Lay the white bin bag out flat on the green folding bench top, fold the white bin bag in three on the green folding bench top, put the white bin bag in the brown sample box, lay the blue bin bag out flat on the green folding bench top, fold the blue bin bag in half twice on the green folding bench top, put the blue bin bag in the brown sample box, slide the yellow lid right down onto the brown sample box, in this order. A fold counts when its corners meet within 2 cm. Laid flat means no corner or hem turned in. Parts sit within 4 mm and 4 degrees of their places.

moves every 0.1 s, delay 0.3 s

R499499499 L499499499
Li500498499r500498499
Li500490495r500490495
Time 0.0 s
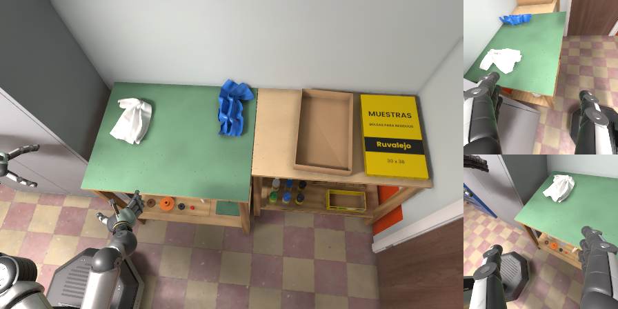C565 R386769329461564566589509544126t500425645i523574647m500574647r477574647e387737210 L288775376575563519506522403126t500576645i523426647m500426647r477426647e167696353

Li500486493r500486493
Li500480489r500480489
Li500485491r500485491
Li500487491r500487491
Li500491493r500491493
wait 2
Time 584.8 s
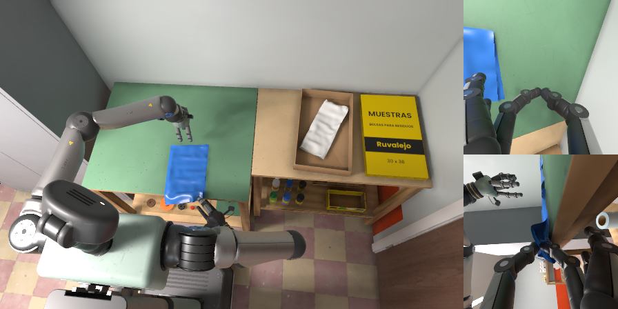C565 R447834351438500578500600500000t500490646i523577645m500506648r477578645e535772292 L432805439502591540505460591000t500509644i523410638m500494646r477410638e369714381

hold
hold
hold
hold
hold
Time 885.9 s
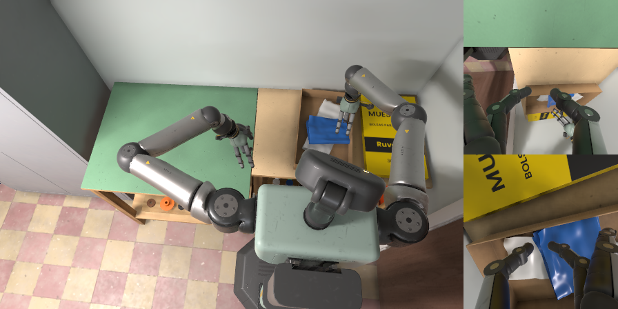C565 R618822444513599501466505406023t500479645i523596635m500520647r477599632e630722378 L505795401544589511511483598030t500525645i523398629m500477647r477398629e412721353

R501509498t500501500i500507494m500499500
R500507498t500503499m500494498r500503497
R500506498t500501500m500499500r500504496
R500505498r500504496
R500503498i500504496r500504496
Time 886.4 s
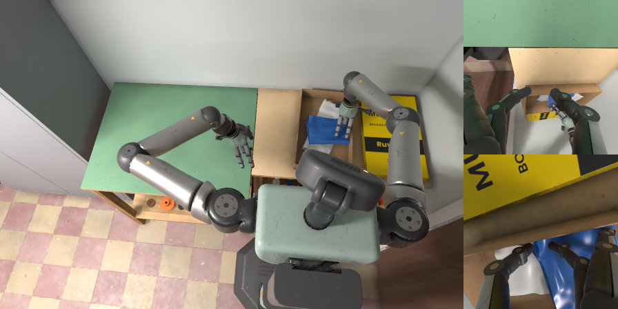C565 R619830444513599501466505406023t500479645i523596635m500520647r477599633e628727378 L505795401544589511511483598030t500525645i523398629m500477647r477398629e412721353

R500501498
R501501498t500501500i500503497m500498500
Rt500504500m500495500
R500500498499501500500m500495500
R500500497t500504500
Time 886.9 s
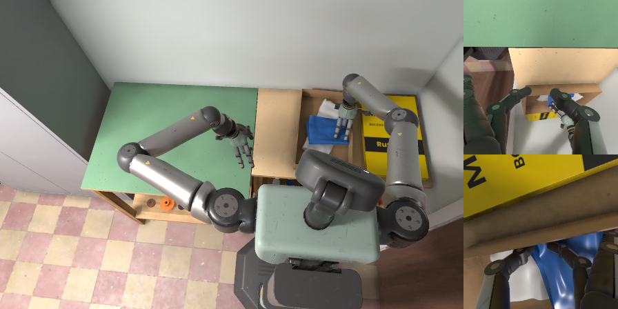C565 R619833444513599501466505406020t500480645i523600632m500518647r477598633e628728378 L505795401544589511511483598030t500525645i523398629m500477647r477398629e412721353

R500500496499500501500t500501500m500498499
R500500496498500501500t500504499i500501499m500493498r500503497
R500500496498500501500t500506498i500497502m500491496r500499501
R500499496497500501500i500494504m500492497r500496503
R500498496496500501500i500494504m500494498r500495504
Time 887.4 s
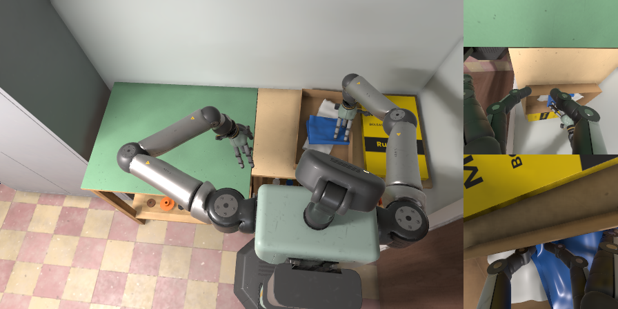C565 R619833443513599499465504406011t500484645i523600632m500513646r477598633e627729379 L505795401544589511511483598030t500525645i523398629m500477647r477398629e412721353

R500499497496500501500t500503499i500497502r500495504
R500499497496500502500i500499500r500495504
R500498497497500502500i500501499
R500498497498500501500i500502499
hold
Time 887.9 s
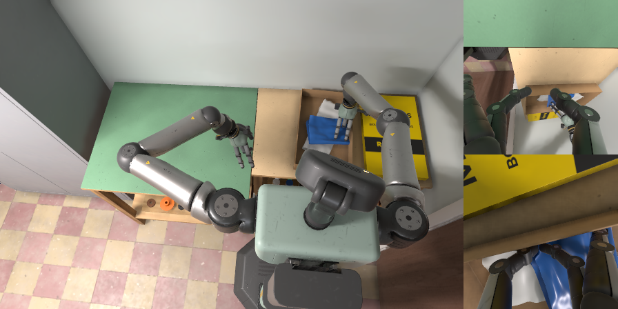C565 R619833442511599493465497406000t500488643i523588640m500505643r477593637e621731380 L505795401544589511511483598030t500525645i523398629m500477647r477398629e412721353

hold
hold
hold
hold
hold
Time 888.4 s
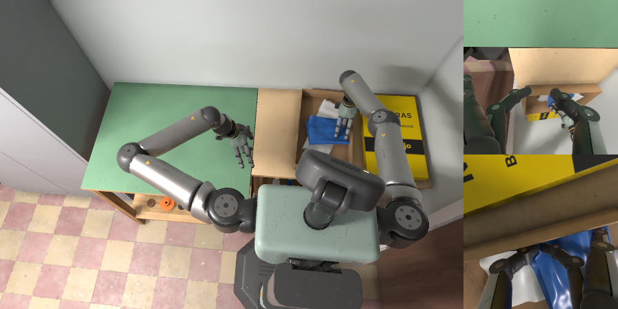C565 R618833442509599489465493406000t500488643i523588640m500505644r477587641e616733380 L505795401544589511511483598030t500525645i523398629m500477647r477398629e412721353

hold
R501498496m500497499
hold
hold
hold
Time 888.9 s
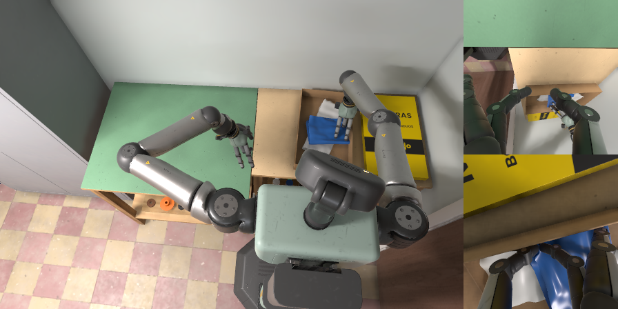C565 R618833442509599489465493406000t500488643i523589640m500505644r477587641e616733380 L505795401544589511511483598030t500525645i523398629m500477647r477398629e412721353

hold
hold
hold
hold
hold
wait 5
